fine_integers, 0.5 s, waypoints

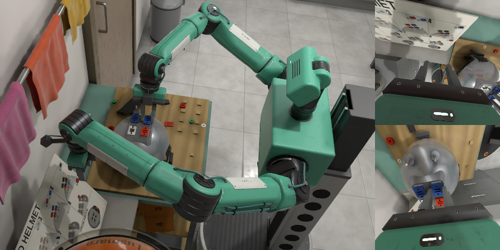R 571 24 268, -2 26 -96, -100 -5 1, 25. L 705 317 312, 0 0 -100, 4 -100 0, 45. Base. Camera 388 966 1350, 3 -66 -75, -98 -15 10
57114,2365,26764,-21319,20395,2943,2490,70458,31715,31200,31383,644,-70,4519,0,0,0

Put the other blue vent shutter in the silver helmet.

57102,2308,26680,-21315,20398,2945,3990,70506,31757,31190,31389,645,-71,4519,2,-10,-2
